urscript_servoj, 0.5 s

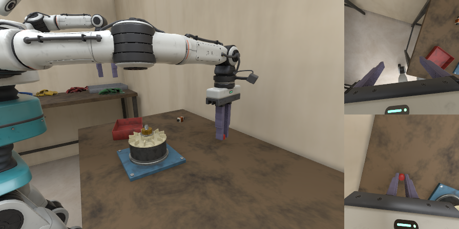R joints 89 62 -95 52 93 -85 89, 504 -575 41, -1 0 -100, -99 16 1, 20. L joints 125 16 -114 76 126 -87 52, 500 80 239, 0 0 -100, 0 -100 0, 128. Torso joints 346. Base. Camera -35 -801 292, 74 61 -29, 63 -78 -5
servoj([1.5459, 1.0799, -1.6494, 0.9088, 1.6259, -1.4898, 1.5565]) # right
rq_move(214) # right
servoj([2.1863, 0.2726, -1.9838, 1.3221, 2.1959, -1.5268, 0.9102]) # left
rq_move(0) # left
set_torso([0.346])
set_base([0.000, 0.000, 0.0000])

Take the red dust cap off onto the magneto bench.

servoj([1.4800, 1.0628, -1.6427, 0.8788, 1.6342, -1.4290, 1.5431]) # right
rq_move(184) # right
servoj([2.1855, 0.2718, -1.9839, 1.3207, 2.1962, -1.5273, 0.9096]) # left
set_base([0.000, 0.000, 0.0001])
